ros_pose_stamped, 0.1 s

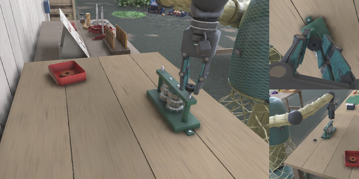R 551 415 153, 0 0 -100, 86 -50 0, 27. Base. Camera 742 909 418, -6 -86 -50, -100 4 4
pose: {position: {x: 0.5511, y: 0.4154, z: 0.1525}, orientation: {x: 0.867, y: 0.498, z: 0.000, w: 0.002}}
gripper: {position: 0.0266}
base: {forward: 0.0000, left: 0.0000, turn_left: 0.000}

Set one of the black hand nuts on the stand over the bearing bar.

pose: {position: {x: 0.5499, y: 0.4155, z: 0.1503}, orientation: {x: 0.867, y: 0.498, z: 0.000, w: 0.001}}
gripper: {position: 0.0003}
base: {forward: 0.0002, left: 0.0000, turn_left: 0.000}
